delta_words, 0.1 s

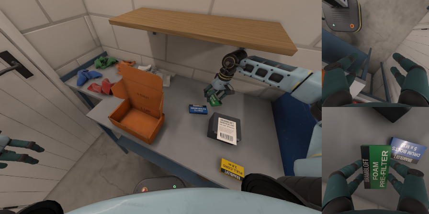R 298 447 420, 0 100 1, -99 0 -17, 52, tips 19 -33 130, 19 35 131, -19 34 131, -19 -34 131. L -457 378 85, 0 100 0, -99 0 -13, 74, tips 19 45 131, 19 -45 131, -19 -44 131, -19 45 131. Base. Head -6 52. Camera 514, 0 79 61, 100 0 0

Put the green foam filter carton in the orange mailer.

R left 56 up 4 near 34 tipnear 1 ccw 9 close 15t500509498i500485498m500484498r500514497 L right 0 tipaway 0 close 1i500500500m500500500 B500500500 E500500
